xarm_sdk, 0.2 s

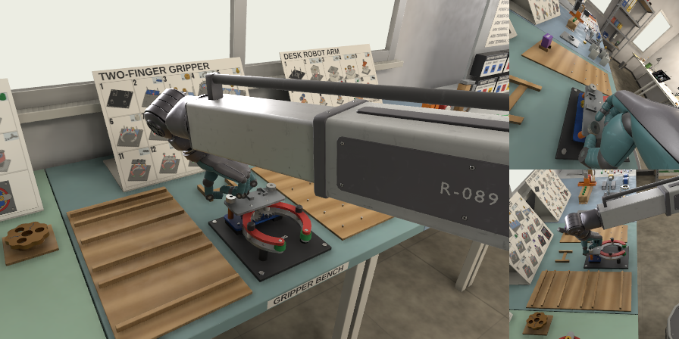R 687 94 67, 0 0 -100, -33 -94 0, 11, tips 18 26 105, 18 69 105, 6 35 84, -8 31 76, -18 31 67. Base. Camera 83 401 510, 75 -45 -48, -49 -87 5
arm.set_servo_cartesian([687.3, 93.8, 67.1, 179.9, -0.2, -19.5])
arm.set_gripper_position(99)
arm.move_thumb(17.9, 26.3, 104.5)
arm.move_index(17.5, 69.1, 105.2)
arm.move_middle(6.2, 35.2, 83.8)
arm.move_ring(-8.3, 30.8, 75.6)
arm.move_little(-17.7, 31.3, 66.9)
base.move(0.0, 0.0, 0.0)

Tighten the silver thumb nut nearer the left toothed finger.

arm.set_servo_cartesian([685.7, 93.2, 67.0, 179.8, -0.2, 7.0])
arm.set_gripper_position(98)
arm.move_thumb(17.8, 26.4, 104.5)
arm.move_index(17.5, 68.5, 105.2)
arm.move_middle(6.0, 35.7, 86.3)
arm.move_ring(-8.3, 30.8, 77.6)
arm.move_little(-17.7, 32.3, 68.9)
base.move(0.1, -0.1, 0.0)
